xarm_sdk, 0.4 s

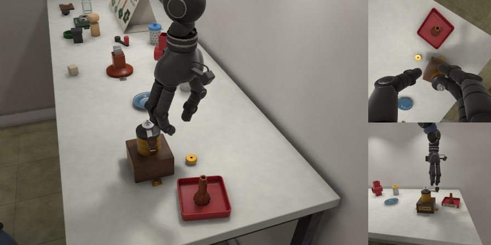R 730 -532 165, -3 5 -100, -99 -16 2, 36, tips 0 -30 177, 15 29 179, -15 29 179. Base. Camera 408 -1071 618, 43 68 -59, 85 -53 2
arm.set_servo_cartesian([729.8, -532.1, 165.0, 178.9, 3.2, -80.6])
arm.set_gripper_position(202)
arm.move_thumb(0.0, -30.0, 176.6)
arm.move_index(15.2, 28.6, 178.6)
arm.move_middle(-15.2, 28.7, 178.5)
base.move(0.0, 0.0, 0.0)

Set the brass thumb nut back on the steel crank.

arm.set_servo_cartesian([771.0, -524.0, 97.1, 179.9, 1.0, -49.6])
arm.set_gripper_position(203)
arm.move_thumb(0.0, -29.7, 176.6)
arm.move_index(15.2, 28.7, 178.5)
arm.move_middle(-15.2, 28.8, 178.5)
